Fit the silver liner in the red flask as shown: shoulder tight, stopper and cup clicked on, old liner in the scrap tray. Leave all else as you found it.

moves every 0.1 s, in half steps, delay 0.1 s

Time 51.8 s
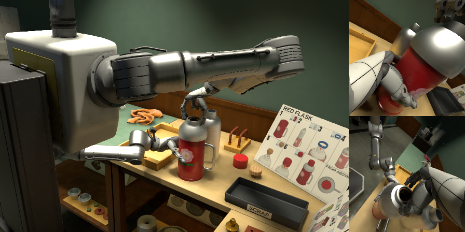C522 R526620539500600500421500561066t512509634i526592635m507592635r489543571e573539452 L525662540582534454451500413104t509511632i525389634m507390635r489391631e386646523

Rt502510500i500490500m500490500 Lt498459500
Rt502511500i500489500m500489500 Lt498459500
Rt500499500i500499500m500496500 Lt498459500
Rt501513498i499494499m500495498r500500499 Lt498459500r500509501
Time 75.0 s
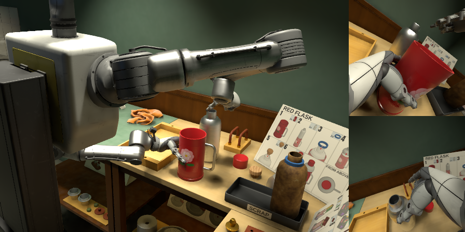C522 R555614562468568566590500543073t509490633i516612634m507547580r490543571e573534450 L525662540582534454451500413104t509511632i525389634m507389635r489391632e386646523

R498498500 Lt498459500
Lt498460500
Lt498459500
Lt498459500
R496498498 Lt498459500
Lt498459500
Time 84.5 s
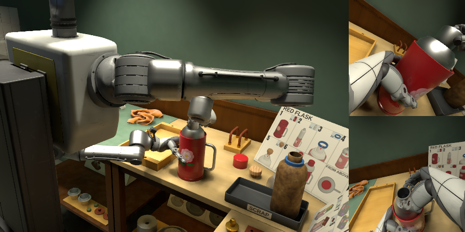C522 R527624538460570559583500556037t514524634i526578635m508577635r489547560e576552434 L525662540582534454451500413104t509511632i525390634m507390636r489391632e386646523

R496498500t501521495i498489498m499489497 Lt498459500
Rt500499500i500500501m500499500 Lt498459500
R496498500500502500500i500501500m500501500 Lt498460500i498537503r500508501
Lt498460500
Rt500501500i500501500m500501500 Lt498460500i498538503m499521500
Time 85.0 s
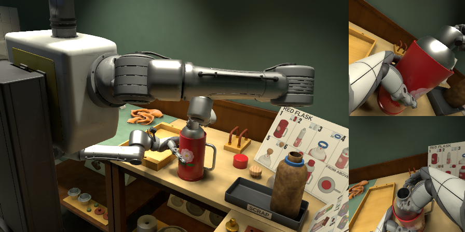C522 R527624538460570559583500555041t514521634i526579636m507578635r489547560e576553434 L525662540582534454451500413104t509510632i525389634m507389636r489390632e386646524

Rt500499500i500501500m500501500 Lt498460500
R499488494t499496500i500505500m500505500r500499501 Lt498459500r500509501
R505472484500498500500t499492499i500508499m500509499r500498505 Lt498459500
R525458470498502498500t499491499i499510499m499513499r500499505 Lt498459500
R548454454493510493500t499491500i499511500m499511500r500499506 Lt498459500
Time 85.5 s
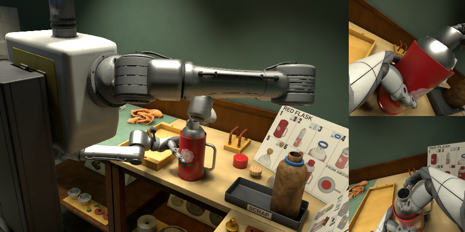C522 R527622537460570559583500556050t513518634i526584636m508583635r489546561e576551433 L525662540582534454451500413104t509511632i525389634m507389636r489391632e386646523

R568464442487520491500t499491500i499511500m500510500r500499506 Lt498459500
R580476437481526490500t498491500i500511500m500509500 Lt498460500
R584484433477528490500t498490500i500510500m500510500r500499504e490448451 Lt498460500
R586486434477530490500t499491500i500508500m500508500e490450453 Lt498459500
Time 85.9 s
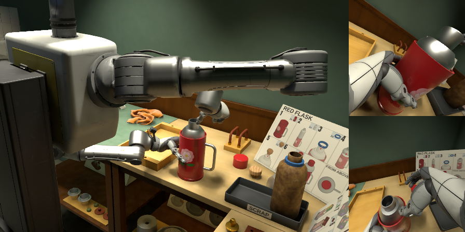C522 R541615526471576558589500545075t511506634i525598635m507597635r489544569e576540421 L525662540582534454451500413104t509511632i525389634m507390636r489391632e386646523

R588486434477532492500i500504500e488458457 Lt498459500
R588486434475532492500i500501500e488464461 Lt498459500
R588488434474530494500i500499500e488468461 Lt498459500
R590488434474530496500 Lt498459500
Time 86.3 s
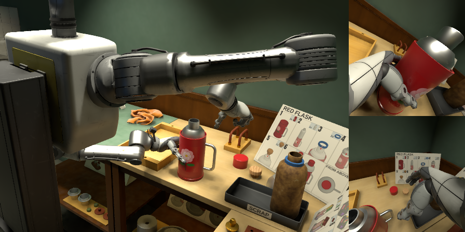C522 R560613511487586549597500525091t510497634i525606635m507605635r489544571e573530410 L525662540582534454451500413104t509511632i525389634m507389636r489391632e386646523

R592488436474530496500 Lt498460500
R590488436474530496500 Lt498460500
R590486436474532498500 Lt498459500
R590488436474532500500 Lt498459500
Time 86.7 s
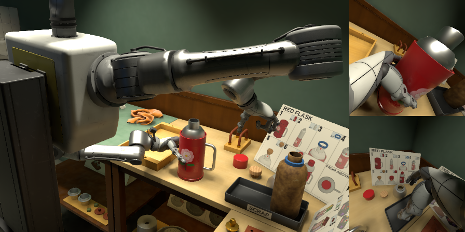C522 R579611497498594535600500504091t510497634i525605635m507605635r489544571e570526402 L525662540582534454451500413104t509511632i525389634m507390636r489391632e386646523

R588498438474530502500 Lt498459500
R582510441474528502500e503500512 Lt498459500
R569520450478526502500e506502521 Lt498459500
R554524463482522502500 Lt498460500
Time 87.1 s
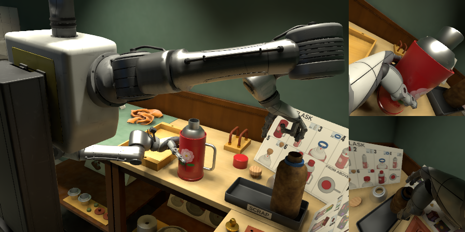C522 R597611484502598518599501483091t510497634i525605635m507605635r489544571e570525400 L525662540582534454451500413104t509511632i525389634m507389636r489391632e386646523

R534524475488516501500 Lt498459500r501510502
R522518484492510501500 Lt498459500
R509510491496506500500 Lt498459500
R502504496 Lt498459500r500508501
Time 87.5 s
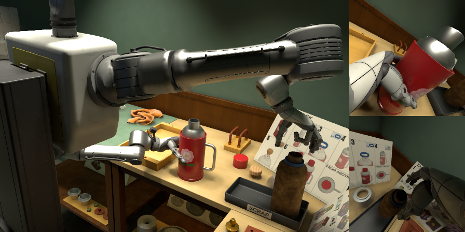C522 R606616477502600508596501471091t510497634i525605635m507605635r489544571e571526403 L525662540582534454451500413104t509511632i525389634m507390636r490391632e386646523

Lt498459500
Lt498459500
Lt498460500
Lt498459500r500509502
Lt498459500
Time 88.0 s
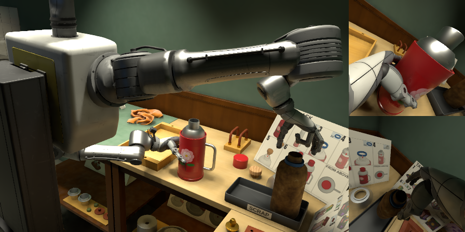C522 R607617477502600507595500470091t510497634i525605635m507605635r489544571e571527404 L525662540582534454451500413104t509511632i525389634m507390636r490391632e386646523

Lt498459500
Rt500501500m500499500 Lt498459500r500508501
R500512498498500500500t501505500i500496500m500495500 Lt498459500
R502534498t501508500i500493500m500492500 Lt498459500
R502548500t502510500i500490500m500490500 Lt498460500
R500550502t502511500i500489500m500489500 Lt498459500
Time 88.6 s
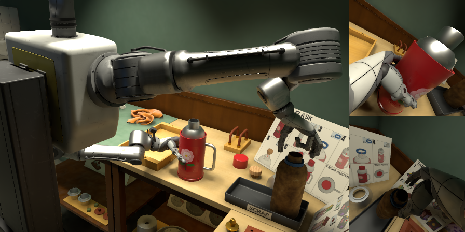C522 R608622477502600506595500470079t511503634i525599635m507599635r489544571e572528405 L525662540582534454451500413104t509511632i525389634m507390636r490391632e386646523

R498538502t502511500i500489500m500489500 Lt498459500
R498520500t502511500i500489500m500489500 Lt498459500
Rt502511500i500489500m500489500 Lt498459500
Rt500499500i500499500m500496500 Lt498459500
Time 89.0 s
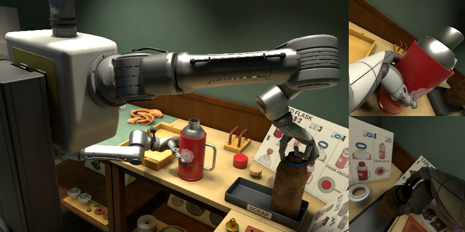C522 R608628477502600506595500470056t513514634i526587635m507586635r489544571e573532408 L525662540582534454451500413104t509511632i525389634m507389636r490391632e386646523

Rt501518498i499492499m500494499r500500498 Lt498459500
Rt503537492i498485497m499487496r500500497 Lt498460500
Rt505548486i498478496m499481494r500500497 Lt498459500r500509501
Rt504546486m499480494r500500497 Lt498459500
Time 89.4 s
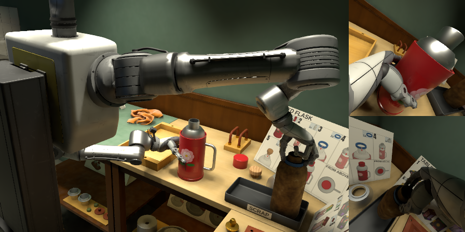C522 R608628477502600506595500470053t513516634i526586635m506585635r489544569e573532408 L525662540582534454451500413104t509511632i525389634m507390636r490391632e386646523

Rt505547484i498474494m500477492r500500497 Lt498459500
R498486500t505547484r500500497 Lt498459500
R498464500t505546484i497473494r500501497 Lt498459500
R489438505500498500500t505547484m500477493r500501497 Lt498459500
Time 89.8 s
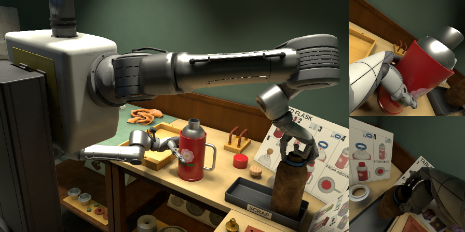C522 R608627477502600506595500470052t513517634i527586635m506584635r489544565e573532408 L525662540582534454451500413104t509511632i525389634m507389636r489391632e386646523

R479420514500494500500t505547484r500501497 Lt498460500
R455428532500486500500t505547484r500501497 Lt498460500
R429454552500478500500t505547484e500480522 Lt498460500
R412476564500474500500t505547484r500501498e504486541 Lt498460500
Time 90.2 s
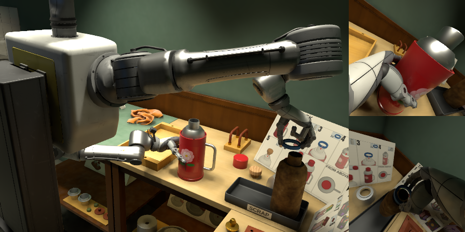C522 R602613481502600507597500476052t513516634i526586635m507584635r489546561e571526405 L525662540582534454451500413104t509511632i525389634m507390636r489391632e386646523

R407482568500472500500t505547484r500501499 Lt498460500
R408484566500472502500t505547484 Lt498459500
R408486566500472502500t505547484 Lt498459501
R408490566500472502500t505547484 Lt498459501
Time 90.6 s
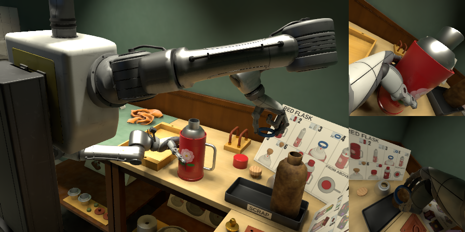C522 R584610495501600507600500496052t513516634i526586635m507584635r489547560e572524413 L525662540582534454451500413104t509511632i525389634m507389636r489391632e386646523

R407494568500472500500t505547484 Lt498459501
R407498568500472500500t505547484e503498579 Lt498459501
R405502568500470500500t505547484e498500584 Lt498459501
R406506566500470502500t505547484e496506582 Lt498459501
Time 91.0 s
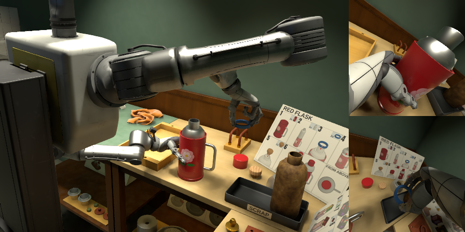C522 R565609509500600507599499516052t513516634i526586635m507584635r489547560e573524428 L525662540582534454451500413104t509512632i525389634m507389636r489391632e386646524

R408510566500472502500t505547484e492512588 Lt498459501
R410512566500472500500t505547484e488510591 Lt498459501
R408516566502472500500t505547484 Lt498459501
R412516562502472500500t505547484 Lt498459501
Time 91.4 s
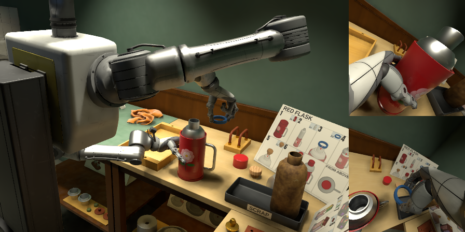C522 R546612523498600506593500536052t513516634i526586635m507584635r489547560e572525446 L525662540582534454451500413104t509512632i525389634m507389636r489391632e386646523

R418516557500474502500t505547484 Lt499459501r500510502
R431514550500478502500t505547484 Lt499459501
R442512539502484500500t505547484 Lt499459501
R459508528502488500500t505547484 Lt499459501r500509501
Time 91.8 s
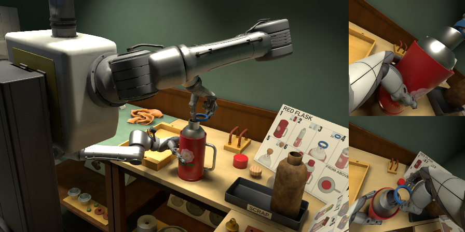C522 R531615535496600505586500551052t513516634i526586635m507584635r489547560e568529462 L525662540582534454451500413104t509512632i525389634m507389636r489391632e386646523

R472506518502492500500t505547484 Lt499459501
R485502509t505547484 Lt499459501
R492500503500498500500t505547484 Lt499459501
R496498500500498500500t505547484 Lt499459501
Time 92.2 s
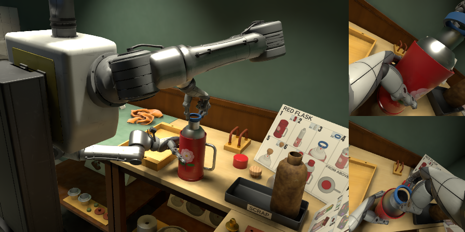C522 R526617539496600506583500555052t513516634i526586635m507584635r489547560e565531469 L525662540582534454451500413104t509511632i525389634m507389636r489391632e386646523

R496498500t505547484m500478494 Lt499459501
Rt505547484 Lt499459501
Rt505547483 Lt499459501
Rt504547483 Lt499459501
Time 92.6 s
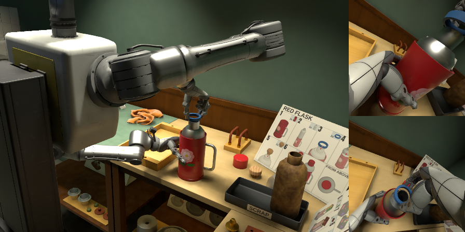C522 R526617539496600506583500556052t513517634i526586635m507584635r489547560e565531469 L525662540582534454451500413104t509511632i525389634m507389636r489391632e386646523

Rt504547484 Lt499459501
Rt504547484m499477493 Lt499459501
R500500496t504547484 Lt499459501
R505504494t504547484 Lt499459501
R505506494t504547484 Lt499459501
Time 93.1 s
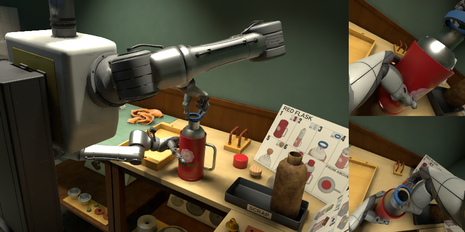C522 R526617539496600506583500556052t513517634i526586635m507584635r489547560e565531469 L525662540582534454451500413104t509511632i525389634m507389636r489391632e386646523

R502508496t504547484 Lt499459501
R500508498t504547484 Lt499459501m498520500
R498510500t504547484 Lt499459501
R498512500t504547484 Lt499459501
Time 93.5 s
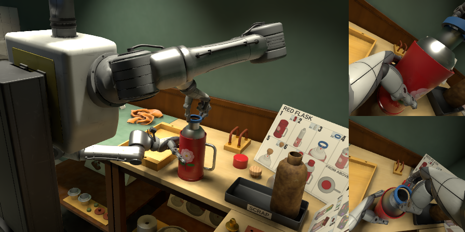C522 R527618538496600506583500556052t513517634i526586635m506584635r489547560e566532468 L525662540582534454451500413104t509511632i525389634m507389636r489391632e386646523

R498512498t504547484 Lt499459501
R498510498t504547484 Lt499459501
R498510498t504547484 Lt499459501
R498510500t504547484 Lt499459501
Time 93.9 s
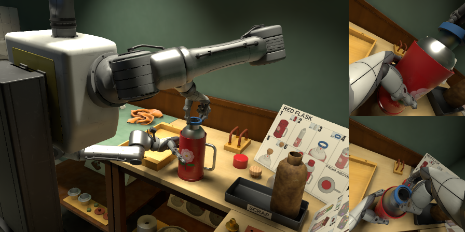C522 R527621538496600506583500556052t513517634i526586635m506584635r489547560e566533469 L525662540582534454451500413104t509511632i525389634m507389636r489391632e386646523

R498510500t504547484 Lt499459501
R498510498t504547484 Lt499459501
R498510498t504547484 Lt499459501
R498510498t504547484 Lt499459501m499520500
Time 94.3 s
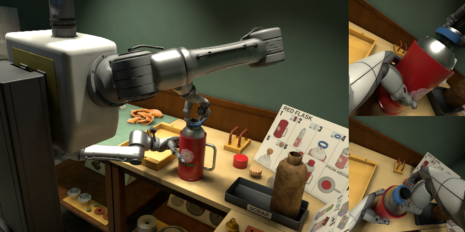C522 R527623538496600506583500556052t513517634i526586635m506584635r489547560e566535469 L525662540582534454451500413104t509511632i525389634m507389636r489391632e386646523

R498510500t504547484 Lt499459501
R498510500t504547484 Lt499459501
R498510500t504547484 Lt499459501
R498510498t504547484 Lt499459501
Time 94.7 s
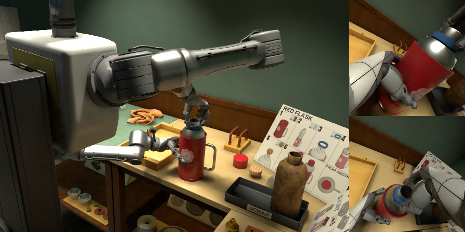C522 R527626538496600506583500556052t513517634i526586635m506584635r489547560e566537470 L525662540582534454451500413104t509511632i525389634m507389636r489391632e386646523

R498498498t504547483m500478493 L498498500500500500500t499459501
Rt504547483 Lt499459501
Rt504547483 Lt499459501
Rt504547483 Lt499459501
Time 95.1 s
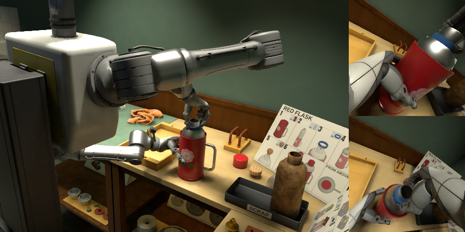C522 R527626538496600506583500556052t513517634i526586635m507584635r489547560e566537470 L525662540582534454451500413104t509511632i525389634m507389636r489391632e386646523

Rt504547484 Lt499459501
Rt504547484 Lt499459501
Rt503541488i497477496m500481495 Lt499459501
Rt501518497i498490499m500492498 Lt499459501
Rt500499500i500501500m500500501 Lt499459501
R498498498500502500500m500501500 Lt499459501
Ri500501500 Lt499459501
Rt500501500i500501500m500501499 Lt499459501
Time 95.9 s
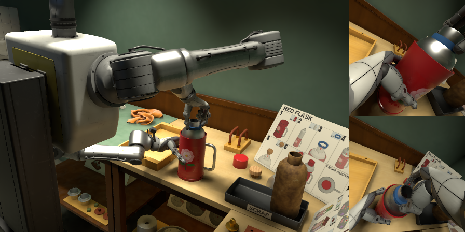C522 R527626538496600506583500556056t513514634i526587635m507586636r489547560e566537470 L525662540582534454451500413104t509511632i525389634m507389636r489391632e386646523

R498498500500502500500t500499500i500502500m500502500 Lt499459501
R498482500500500500500t499496500i500506500m500506500r500499502 Lt499459501
R500462498500498500500t499492499i499509500m500509500r500499505 Lt499459501
R514448483500500500500t499492500i499510500m500510500r500499506 Lt499459501
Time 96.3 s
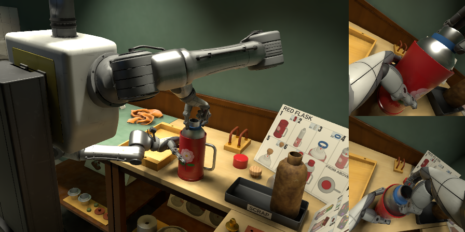C522 R527625538496600505584500555060t512512634i526590635m507588635r489546561e566537470 L525662540582534454451500413104t509511632i525389634m507389636r489391632e386646523

R531444465500508500500t499492500i499510500m500511500r500499506 Lt499459501
R557462449500516500500t499492500i500510500m500510500r500499505 Lt499459501
R576490439498522500500i500506500m500506500r500498505 Lt499459501
R588512436496524500500i500501500m500502500 Lt499459501
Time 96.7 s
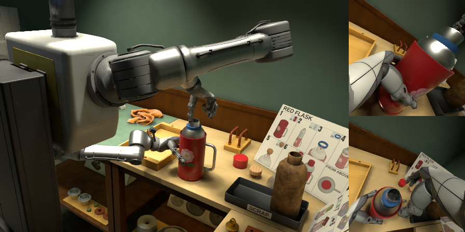C522 R533615532497600506586500551084t511502634i525604636m507602635r489545568e569529460 L525662540582534454451500413104t509511632i525389634m507389636r489391632e386646523

R594520442496526498500t500499500i500498500m500499500 Lt499459501
R597526453498526498500i500497500 Lt499459501
R598534461498526498500 Lt499459501
R597542471498526498500e509518465 Lt499459501r501510502
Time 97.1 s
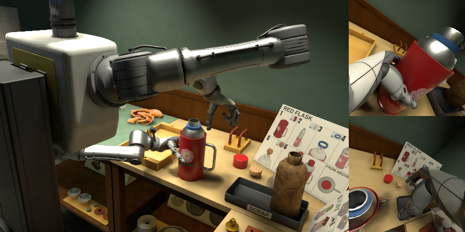C522 R553619521498600505594500535088t510499634i526604636m507603635r489543571e573531444 L525662540582534454451500413104t509511632i525389634m507389636r489391632e385646523

R596548481498526500500 Lt499459501
R595552489498524500500 Lt499459501
R595556495498524498500 Lt499459501r500509502
R595556499498524498500 Lt499459501
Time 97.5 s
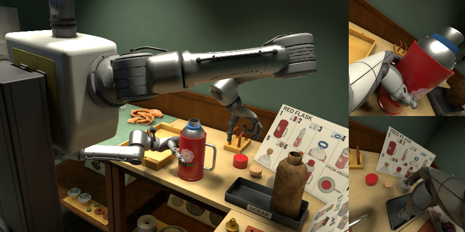C522 R574629516498600503599501517087t510499634i526603636m507603635r489543571e575536438 L525662540582534454451500413104t509511632i525389634m507389636r490391632e385646524

R595556499498524498500 Lt499459501
R593558498498524498500 Lt499459501r500508501
R593558498498524498500 Lt499459501
R588554500498522498500 Lt499459501
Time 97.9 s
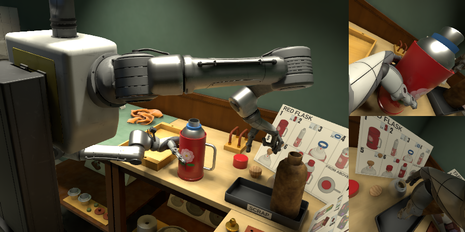C522 R594642515499600501600501500087t510499634i526603636m507603635r489543571e575544441 L525662540582534454451500413104t509511632i525389634m507389636r490391632e385646523

R582548502500520498500 Lt499459501
R568540500500518498500 Lt499459501
R554532499500514498500 Lt499459501
R536522501500510498500 Lt499459501
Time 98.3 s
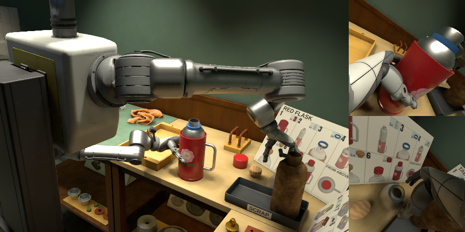C522 R612653514498600500599502485087t510499634i526603636m507603635r489543571e574554446 L525662540582534454451500413104t509511632i525389634m507389636r489391632e385646523

R520514502500506498500 Lt499459501
R510506503 Lt499459501
Lt499459501
R498498502 Lt499459501
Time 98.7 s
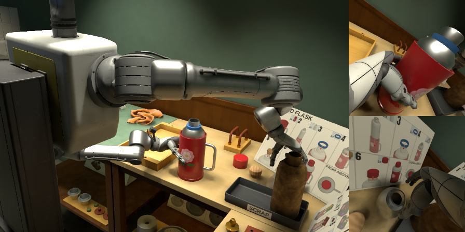C522 R618657514499600500598501480087t510499634i526603636m507603635r489543571e573558449 L525662540582534454451500413104t509511632i525389634m507389636r489391632e385646523

Lt499459501
Lt499459501
Lt499459501
Lt499459501
Lt499459501
R498500500t500502500m500499500 Lt499459501
R498516500500502498500t501505500i500496500m500495500 Lt499459501
R498538500t501508500i500493500m500492500 Lt499459501
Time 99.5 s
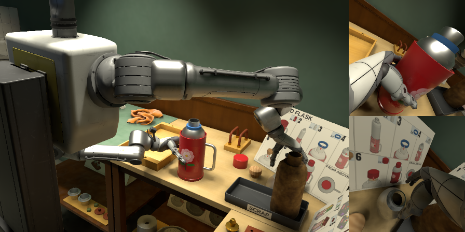C522 R618657515499600500598501480087t510499634i526603636m507603635r489543571e573558449 L525662540582534454451500413104t509511632i525389634m507389636r489391632e385646523

R498550500t502510500i500490500m500490500 Lt499459501
R498548500t502511500i500489500m500489500 Lt499459501
R498532498t502511500i500489500m500489500 Lt499459501
R496516500t502511501i500489500m500489500 Lt499459501
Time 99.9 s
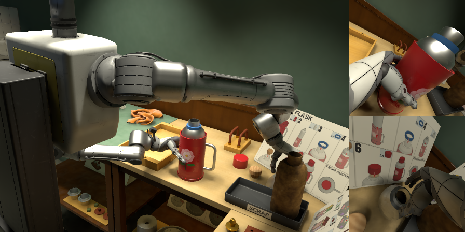C522 R618666515500600500598500479066t512510634i525592636m507592635r489543571e572564452 L525662540582534454451500413104t509511632i525389634m507389636r489391632e385646523

Rt502510501i500489500m500489500 Lt499459501
Rt500501500i500498500m500498500 Lt499459501
Rt501520496i499491498m500491497r500501498 Lt499459501
Rt503538489i498483496m499484494r500500497 Lt499459501
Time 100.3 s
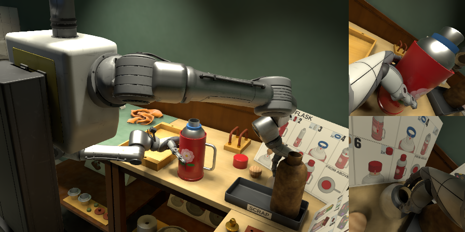C522 R618668515500600500598500479052t513516635i526584636m507584636r489543571e571566453 L525662540582534454451500413104t509511632i525389634m507389636r489391632e385646523

Rt505546485i498478495m499479493r500500497 Lt499459501
R498498498t504544485r500500497 Lt499459501
Rt505546484i497474494m500476493r500500497 Lt499459501
Rt505545484r500500497 Lt499459501
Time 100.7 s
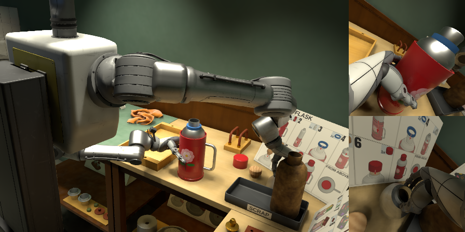C522 R618668515500600500598500479048t513519634i526584635m506583635r489543568e571566453 L525662540582534454451500413104t509511632i525389634m507389636r489391632e385646523

R498496500t505545484r500501497 Lt499459501
R496480500t505546483m500477492r500501497 Lt499459501
R494456499t505546483r500501497 Lt499459501
R484426503500494500500t505546483r500501497 Lt499459501
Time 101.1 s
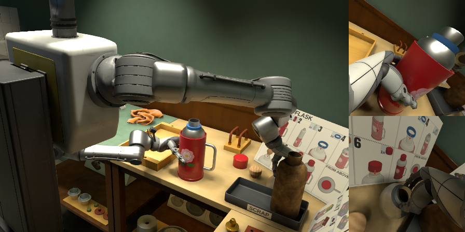C522 R618668515500600500598500479048t513519634i526584635m506582635r489544564e571565452 L525662540582534454451500413104t509511632i525389634m507389636r489391632e385646523

R467408507500486500500t505546483 Lt499459501
R449400513500478500500t505546483r500501498 Lt499459501
R432404518500472502500t505546483r500501499 Lt499459501
R422408521500466502500t504546483 Lt499459501
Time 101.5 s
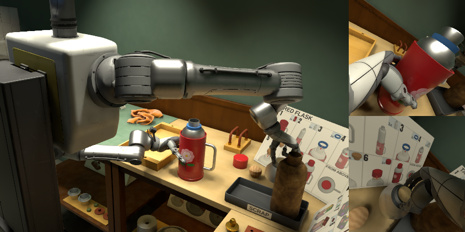C522 R613651516501600500599499487048t513519634i526584635m506582635r489545561e574553446 L525662540582534454451500413104t509511632i525389634m507389636r489391632e385646524

R420410519500466502500t504546483 Lt499459501
R420410519500466500500t504546483 Lt499459501
R420410521498466500500t504546483e497442484 Lt499459501
R418410521498464502500t504546483e495444488 Lt499459501
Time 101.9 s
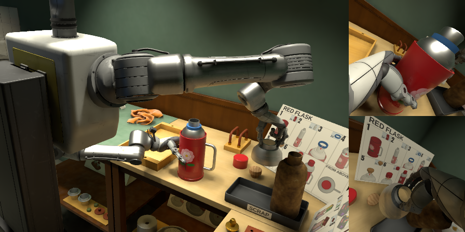C522 R597633520501600501599499511048t513519634i526584635m506582635r489546560e575540440 L525662540582534454451500413104t509511632i525389634m507389636r489391632e385646524

R418410521498464502500t504546483e493446489 Lt499459501
R418410519500466502500t504546483e491450489 Lt499459501
R420408521500466502500t504546483 Lt499459501
R418410521500464502500t504546483 Lt499459501
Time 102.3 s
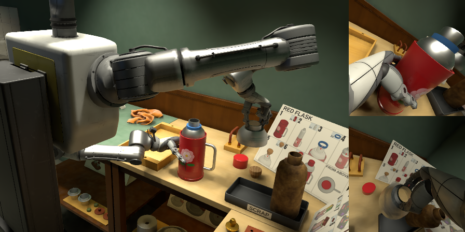C522 R581615524501600501594499535048t513519634i526584635m506582635r489546560e574528437 L525662540582534454451500413104t509511632i525389634m507389636r489391632e385646523

R414414522500464500500t504546483 Lt499459501
R407426524500462500500t504546483 Lt499459501
R397440527500458502500t504546483 Lt499459501
R389462528498456502500t504546483 Lt499459501
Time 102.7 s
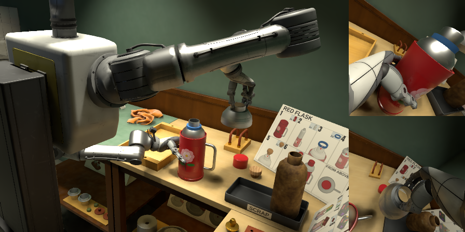C522 R564598529501600501582499557048t513519634i526584635m506582635r489546560e572519435 L525662540582534454451500413104t509511632i525389634m507389636r489391632e385646524

R385480530500456500500t504546483 Lt499459501
R389502530500460500500t504546483e491496553 Lt499459501
R397518527500464502500t504546483 Lt499459501
R414528520500470502500t504546483 Lt499459501
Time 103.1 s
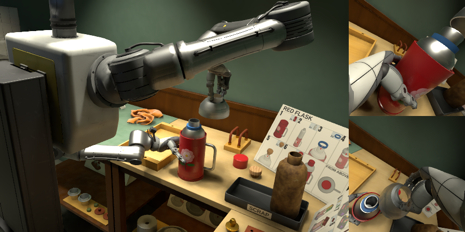C522 R542594534501600500561499579048t513519634i526584635m506582635r489546560e570517443 L525662540582534454451500413104t509511632i525389634m507389636r489391632e386646524

R432530516500476502500t504546483 Lt499459501
R455522510500484500500t504546483 Lt499459501
R471514505502490500500t504546483 Lt499459501
R484506503t504546483 Lt499459501
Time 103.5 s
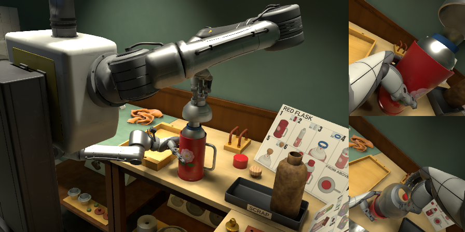C522 R528599538500600500546500589048t513519634i526584635m506582635r489546560e569519452 L525662540582534454451500413104t509511632i525389634m507389636r489391632e386646523

R490502501500498502500t504546483 Lt499459501
R494500499t504546483 Lt499459501
Rt504546483 Lt499459501
Rt504546483 Lt499459501
